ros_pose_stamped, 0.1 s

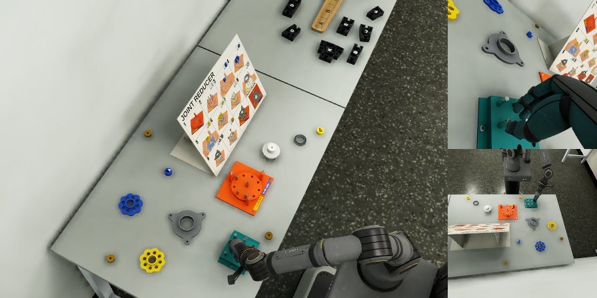R 486 186 62, 0 0 -100, 77 -64 0, 14, tips 13 26 105, 17 53 105, 4 53 106. Base. Camera 342 688 1598, 20 -47 -86, -89 -46 4
pose: {position: {x: 0.4862, y: 0.1864, z: 0.0623}, orientation: {x: 0.906, y: 0.424, z: -0.001, w: 0.001}}
gripper: {position: 0.0141}
thumb: {thumb_x: 0.0126, thumb_y: 0.0260, thumb_z: 0.1048}
index: {index_x: 0.0174, index_y: 0.0526, index_z: 0.1053}
middle: {middle_x: 0.0036, middle_y: 0.0527, middle_z: 0.1056}
base: {forward: 0.0000, left: 0.0000, turn_left: 0.000}

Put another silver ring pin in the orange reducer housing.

pose: {position: {x: 0.4856, y: 0.1873, z: 0.0396}, orientation: {x: 0.905, y: 0.425, z: 0.000, w: -0.001}}
gripper: {position: 0.0146}
thumb: {thumb_x: 0.0127, thumb_y: 0.0258, thumb_z: 0.1049}
index: {index_x: 0.0174, index_y: 0.0525, index_z: 0.1053}
middle: {middle_x: 0.0036, middle_y: 0.0528, middle_z: 0.1056}
base: {forward: -0.0001, left: 0.0001, turn_left: 0.001}
